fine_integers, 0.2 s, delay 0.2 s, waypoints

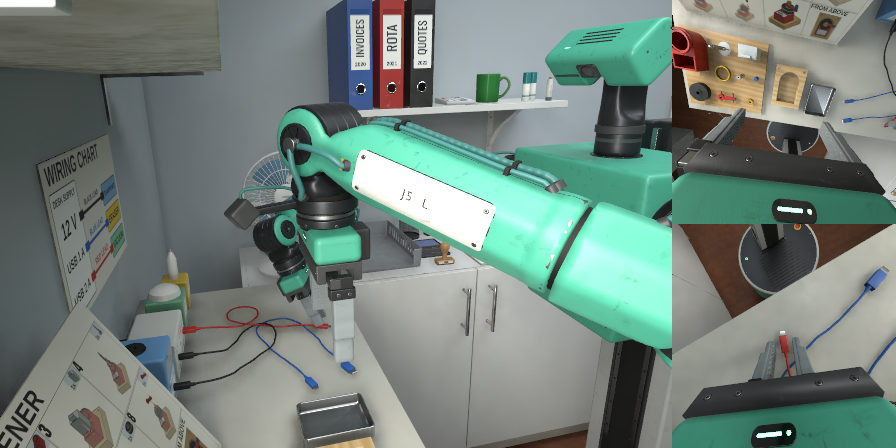R 556 -225 27, -38 16 -91, 35 94 2, 25. L 622 213 257, 0 0 -100, 0 -100 0, 110. Base. Camera 720 684 523, -21 -93 -29, -97 23 -3
55637,-22488,2734,-4770,-26780,-1269,2491,62198,21291,25695,-31412,-19,36,11000,0,0,0

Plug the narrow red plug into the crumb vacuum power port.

55637,-22488,1534,-4653,-26726,-1248,2491,62210,21346,25675,-31414,-18,21,11000,-36,0,-3
